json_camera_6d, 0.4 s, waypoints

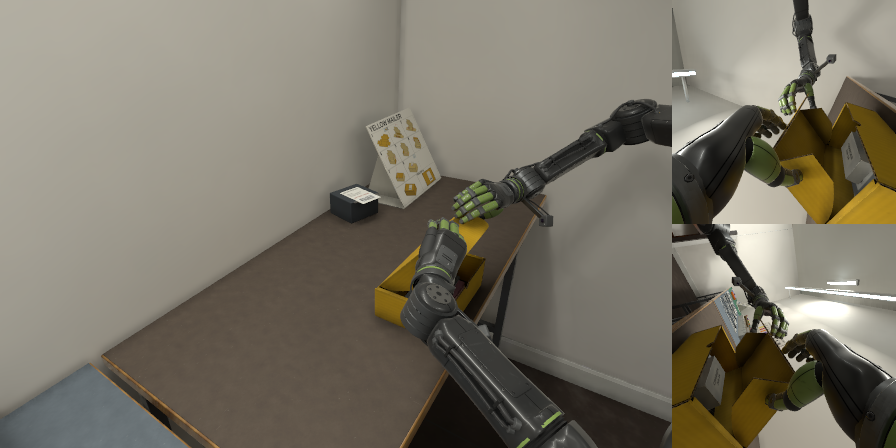R 282 -4 894, -83 54 9, -26 -23 -94, 70, tips 16 4 124, 20 90 125, 4 90 126, -13 90 121, -27 90 109. L 190 60 782, -8 5 100, -59 81 -9, 71, tips 16 -4 124, 21 -90 125, 4 -90 125, -13 -90 121, -28 -91 108. Base. Camera 1396, -4 -88 -46
{"right": {"position": [0.282, -0.004, 0.894], "rotation": [0.488, 0.807, -0.334, -0.257, -0.232, -0.938], "gripper": 0.070, "thumb": [0.016, 0.004, 0.124], "index": [0.020, 0.090, 0.125], "middle": [0.004, 0.090, 0.126], "ring": [-0.013, 0.090, 0.121], "little": [-0.027, 0.090, 0.109]}, "left": {"position": [0.190, 0.060, 0.782], "rotation": [0.807, 0.590, 0.035, -0.586, 0.806, -0.088], "gripper": 0.071, "thumb": [0.016, -0.004, 0.124], "index": [0.021, -0.090, 0.125], "middle": [0.004, -0.090, 0.125], "ring": [-0.013, -0.090, 0.121], "little": [-0.028, -0.091, 0.108]}, "base": [0.000, 0.000, 0.000]}

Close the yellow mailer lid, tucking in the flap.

{"right": {"position": [0.303, 0.038, 0.899], "rotation": [0.559, 0.819, -0.128, -0.108, -0.081, -0.991], "gripper": 0.067, "thumb": [0.017, 0.007, 0.125], "index": [0.022, 0.089, 0.125], "middle": [0.004, 0.090, 0.126], "ring": [-0.013, 0.090, 0.121], "little": [-0.027, 0.091, 0.109]}, "left": {"position": [0.213, 0.101, 0.787], "rotation": [0.664, 0.747, -0.015, -0.747, 0.663, -0.047], "gripper": 0.055, "thumb": [0.017, -0.008, 0.125], "index": [0.021, -0.089, 0.125], "middle": [0.004, -0.090, 0.125], "ring": [-0.013, -0.090, 0.121], "little": [-0.028, -0.091, 0.108]}, "base": [0.000, 0.000, 0.000]}
